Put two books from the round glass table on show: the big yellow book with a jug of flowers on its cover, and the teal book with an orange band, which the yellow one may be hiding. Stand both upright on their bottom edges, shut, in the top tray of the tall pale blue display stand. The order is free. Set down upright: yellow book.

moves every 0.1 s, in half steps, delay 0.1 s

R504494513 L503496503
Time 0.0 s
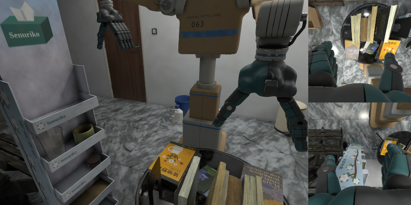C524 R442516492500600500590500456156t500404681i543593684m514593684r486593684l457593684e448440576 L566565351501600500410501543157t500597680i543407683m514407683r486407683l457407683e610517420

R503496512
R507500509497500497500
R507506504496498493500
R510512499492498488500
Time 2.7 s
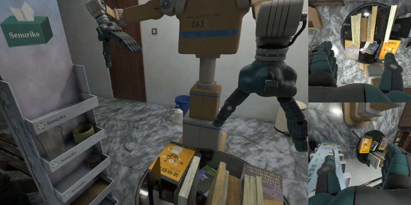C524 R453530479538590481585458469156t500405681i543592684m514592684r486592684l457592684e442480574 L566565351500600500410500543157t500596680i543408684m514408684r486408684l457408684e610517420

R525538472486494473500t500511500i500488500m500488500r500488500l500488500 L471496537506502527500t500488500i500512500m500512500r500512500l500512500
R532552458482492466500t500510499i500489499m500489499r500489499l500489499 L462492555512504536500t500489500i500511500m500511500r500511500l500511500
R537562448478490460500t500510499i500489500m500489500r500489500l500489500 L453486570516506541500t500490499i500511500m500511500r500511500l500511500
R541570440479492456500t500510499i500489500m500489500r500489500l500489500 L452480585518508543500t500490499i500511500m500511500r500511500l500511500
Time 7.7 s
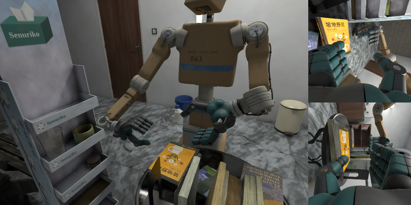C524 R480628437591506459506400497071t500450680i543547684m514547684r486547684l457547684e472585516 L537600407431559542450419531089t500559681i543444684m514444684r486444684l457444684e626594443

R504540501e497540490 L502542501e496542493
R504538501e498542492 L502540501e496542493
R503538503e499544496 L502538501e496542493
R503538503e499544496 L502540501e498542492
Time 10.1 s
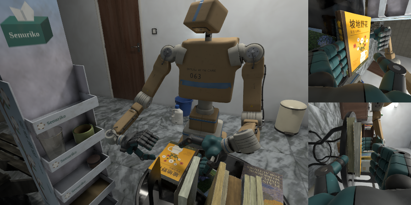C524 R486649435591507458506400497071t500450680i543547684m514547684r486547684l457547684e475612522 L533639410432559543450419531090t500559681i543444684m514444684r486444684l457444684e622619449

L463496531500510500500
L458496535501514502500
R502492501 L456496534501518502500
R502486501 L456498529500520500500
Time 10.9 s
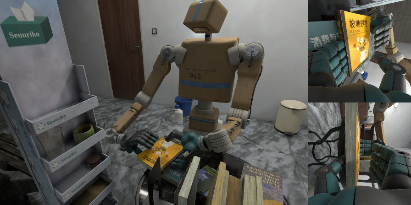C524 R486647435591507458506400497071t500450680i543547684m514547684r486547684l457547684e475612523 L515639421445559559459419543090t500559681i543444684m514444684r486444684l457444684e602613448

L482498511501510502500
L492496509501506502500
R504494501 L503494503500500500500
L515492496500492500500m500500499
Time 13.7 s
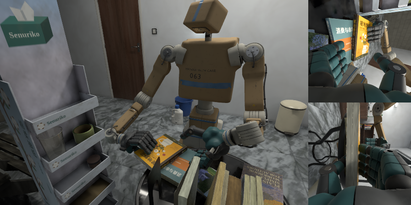C524 R486647435591507458507400497020t500456683i543502673m514502673r486502673l457502673e475612523 L536628408436559550453419536090t500559681i543444684m514444684r486444684l457444684e622614440

Ri500487492m500487492r500487492l500487492 Lm500501500
Ri500487492m500487492r500487492l500487492 Lm500501500
Ri500488491m500488491r500488491l500488491 Lm500501500
R500494500i500488491m500488491r500488491l500488491 Lm500501500
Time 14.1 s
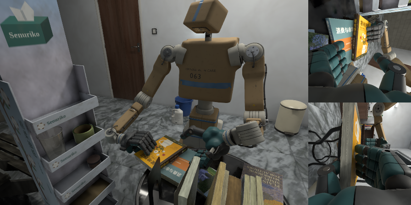C524 R486647435591508458507400497019t500450683i543495669m514495669r486495669l457495669e475612523 L536628408436559550453419536090t500559681i543444684m514444684r486444684l457444684e622614440

R498494501i500488491m500488491r500488491l500488491 Lm500501500
Lm500501500
Lm500501500
Ri500488490m500488490r500488490l500488490 Lm500501500
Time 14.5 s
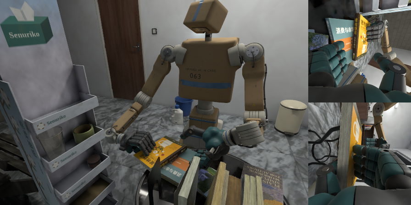C524 R486647434591507459507400498018t500447683i543491666m514491666r486491666l457491666e475612523 L536628408436559550453419536090t500559681i543444684m514444684r486444684l457444684e622614440

Lm500501500
R502486501i500489491m500489491r500489491l500489491 Lm500501500
R501466502i500491492m500491492r500491492l500491492 Lm500501500
R501446502i500492493m500492493r500492493l500492493 Lm500501500
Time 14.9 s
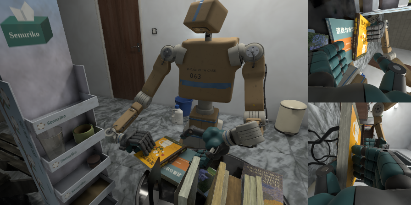C524 R485644435591508458508400497018t500443683i543488663m514488663r486488663l457488663e475612525 L536628408436559550453419536090t500559681i543444684m514444684r486444684l457444684e622614440

R502426499 Lm500501500
R499410502497502497500 Lm500501500
R491400505494504493500 Lm500501500
R486394508490508488500 Lm500501500
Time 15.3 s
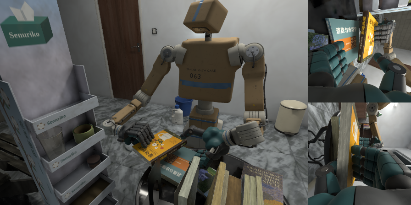C524 R485628435590507457507400498018t500443683i543488663m514488663r486488663l457488663e471611533 L536628408436559550453419536090t500559681i543444684m514444684r486444684l457444684e622614440

R479388508483514484500 Lm500501500
R477384507475518484500 Lm500501500
R475382501469524486500 Lm500501500
R476390496468528489500 Lm500501500
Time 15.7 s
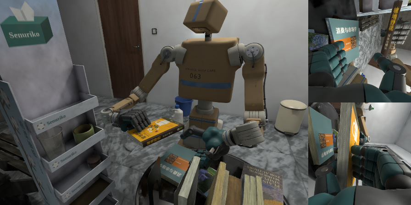C524 R480604436584493446500401513018t500443683i543487663m514487663r486487663l457487663e466607544 L536628408436559550453419536090t500559681i543444684m514444684r486444684l457444684e622614440

R477396494466532491500 Lm500501500
R479404492467534493500 Lm500501500
R480412489468536497500 Lm500501500
R480414487470538498500 Lm500501500
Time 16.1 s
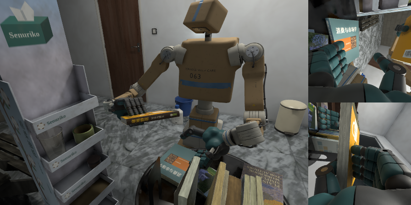C524 R474584433568477431505407535018t500443683i543487663m514487663r486487663l457487663e464603556 L536628408436559550453419536090t500559681i543444684m514444684r486444684l457444684e622614440

R479414485473538499500 Lm500501500
R479416483475540501500 Lm500501500
R478416481475542501500 Lm500501500
R478416481480544502500 Lm500501500
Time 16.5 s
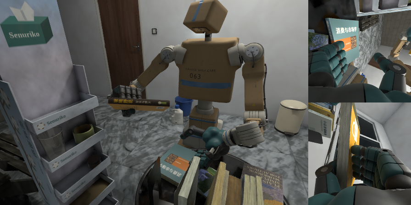C524 R469567429547466419519414547018t500443683i543487663m514487663r486487663l457487663e462600563 L536628408436559550453419536090t500559681i543444684m514444684r486444684l457444684e622614440

R475418478482544503500 Lm500501500
R474420476486544502500 Lm500501500
R469420473489546499500 Lm500501500
R467420472494546495500 Lm500501500
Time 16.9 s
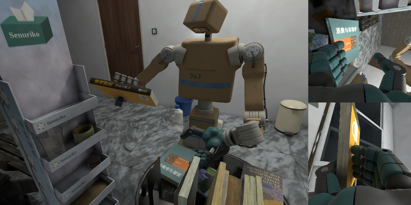C524 R462551424519460410537418544018t500443683i543487663m514487663r486487663l457487663e460598564 L536628408436559550453419536090t500559681i543444684m514444684r486444684l457444684e622614440

R463420467502544491500 Lm500501500
R460422464506544492500 Lm500501500
R458426464507542496500 Lm500501500
R460432464512540499500 Lm500501500
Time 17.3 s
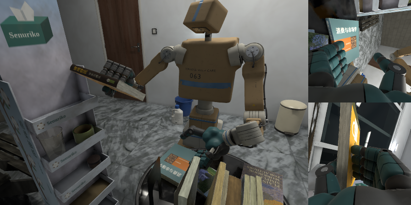C524 R452537416488466407544414525018t500443683i543487663m514487663r486487663l457487663e457597552 L536628408436559550453419536090t500559681i543444684m514444684r486444684l457444684e622614440

R460434462518540503500 Lm500501500
R462438463521536507500 Lm500501500
R463442465524534510500 Lm500501500
R462446469526532511500 Lm500501500
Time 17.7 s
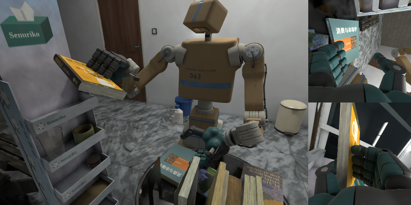C524 R442526407460484409551414493018t500443683i543487663m514487663r486487663l457487663e454594529 L536628408436559550453419536090t500559681i543444684m514444684r486444684l457444684e622614440

R463450473529528513500 Lm500501500
R462454478531526514500 Lm500501500
R463458481532524516500 Lm500501500
R465464485532520516500 Lm500501500
